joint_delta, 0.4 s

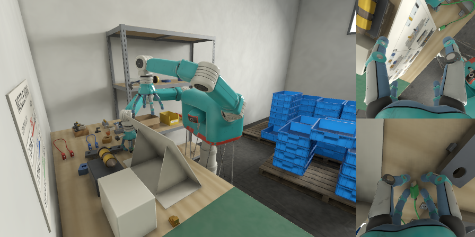R joints 96 22 -93 62 -76 75 -20, 541 -47 18, 0 -1 -100, -23 -97 1, 35, tips 0 -24 123, 23 0 123, 0 24 123, -25 0 123. L joints 121 48 -86 80 -57 98 -32, 466 129 301, 0 0 -100, 0 -100 0, 126, tips 0 73 123, 73 0 123, 0 -73 123, -73 0 123. Torso joints 404. Base. Camera 680 921 510, -41 -86 -30, -90 43 -1

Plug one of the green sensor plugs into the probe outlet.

R511507505507505510502504t500497500i503500500m500503500r499500500 L500500500501500500500500
